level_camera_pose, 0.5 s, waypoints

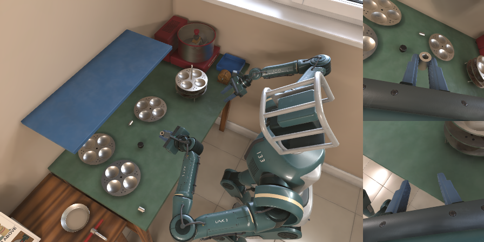R 239 1143 1018, -71 70 -13, -19 -1 98, 51. L -81 1012 672, -60 51 62, 57 -27 78, 19. Base. Camera 1242, 0 80 60, 100 0 0
R560786504429570487481499598051 L480753418440551562557473578019 B500500500

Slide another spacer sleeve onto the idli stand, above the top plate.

R560786505429570487481500598051 L480753418440552561556473578013 B564435375
